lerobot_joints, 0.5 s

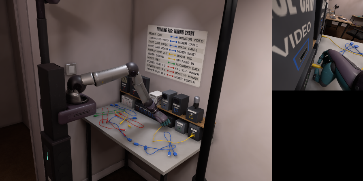R joints 26 76 20 73 74 -44 -10, 671 -248 26, 47 -4 -88, -8 -100 0, 8, tips 17 31 107, 18 64 108, 7 44 74, -10 40 66, -22 39 60. Torso joints 789. Base. Camera -594 -1186 858, 66 67 -34, 72 -69 5
{"j1.pos": 26.3, "j2.pos": 76.5, "j3.pos": 19.8, "j4.pos": 73.3, "j5.pos": 74.0, "j6.pos": -44.5, "j7.pos": -10.3, "grip.pos": 8, "thumb_x.pos": 17.2, "thumb_y.pos": 30.8, "thumb_z.pos": 106.7, "index_x.pos": 17.8, "index_y.pos": 63.7, "index_z.pos": 107.8, "middle_x.pos": 6.6, "middle_y.pos": 43.5, "middle_z.pos": 74.3, "ring_x.pos": -10.2, "ring_y.pos": 40.5, "ring_z.pos": 65.5, "little_x.pos": -21.6, "little_y.pos": 39.0, "little_z.pos": 59.7, "t1.pos": 789.2, "forward.pos": 0.0, "left.pos": 0.0, "turn_left.pos": 0.0}

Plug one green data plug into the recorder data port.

{"j1.pos": 32.6, "j2.pos": 65.2, "j3.pos": 19.9, "j4.pos": 95.5, "j5.pos": 54.8, "j6.pos": -38.7, "j7.pos": 1.7, "grip.pos": 9, "thumb_x.pos": 17.3, "thumb_y.pos": 30.2, "thumb_z.pos": 106.8, "index_x.pos": 17.8, "index_y.pos": 64.1, "index_z.pos": 107.8, "middle_x.pos": 6.6, "middle_y.pos": 43.3, "middle_z.pos": 74.1, "ring_x.pos": -10.2, "ring_y.pos": 40.5, "ring_z.pos": 65.7, "little_x.pos": -21.3, "little_y.pos": 39.0, "little_z.pos": 59.7, "t1.pos": 789.8, "forward.pos": 0.1, "left.pos": 0.0, "turn_left.pos": 0.0}
